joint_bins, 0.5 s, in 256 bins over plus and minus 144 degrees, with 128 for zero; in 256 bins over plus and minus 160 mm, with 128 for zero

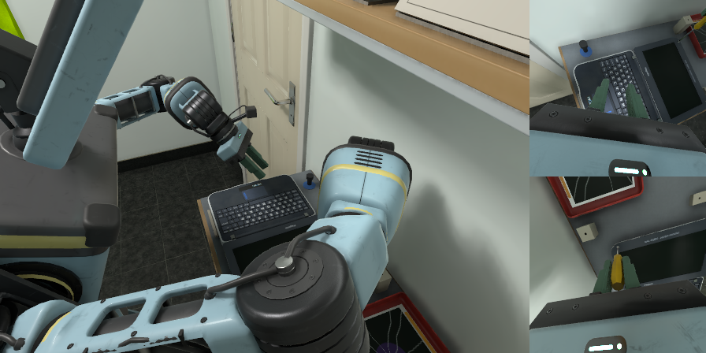R joints 138 25 -115 81 -68 78 142, 578 -151 138, 0 1 -100, -100 5 0, 19. L joints 100 49 -68 132 -122 77 49, 487 127 146, 54 -33 -77, -52 -86 0, 31. Torso joints 409. Base. Camera 290 -484 663, 24 72 -65, 94 -35 -3

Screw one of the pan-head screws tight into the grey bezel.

125 129 133 127 125 131 80 0 128 128 128 128 128 128 128 72 129 128 128 128
